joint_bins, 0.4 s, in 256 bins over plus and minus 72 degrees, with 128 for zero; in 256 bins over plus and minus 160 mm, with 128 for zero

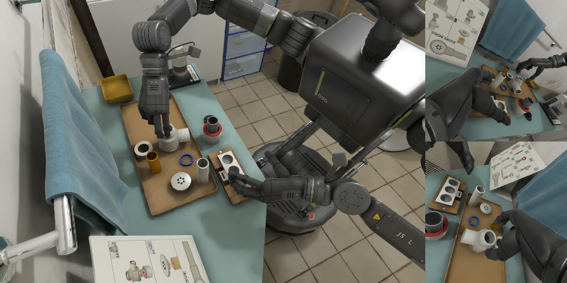R joints 129 56 -106 94 118 -58 -25, 571 -227 877, 0 0 -100, 54 84 0, 65, tips 15 7 124, 24 87 125, 6 87 125, -10 40 66, -21 39 60. L joints 82 58 -77 136 27 -31 130, 455 12 875, -2 -94 -34, -100 1 0, 96, tips 15 12 123, 21 -106 124, 4 -106 125, -13 -107 122, -28 -104 102. Torso joints 122. Base. Camera 714 182 1392, -35 -45 -82, -82 57 4

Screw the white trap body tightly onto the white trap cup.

122 129 127 130 125 134 127 143 128 132 128 128 124 128 128 124 128 128 128 128 128 128 128 128 128 128 128 128 128 128 255 128 128 128 128 128 128 128 128 128 128 128 128 128 128 128 128 128 128 128
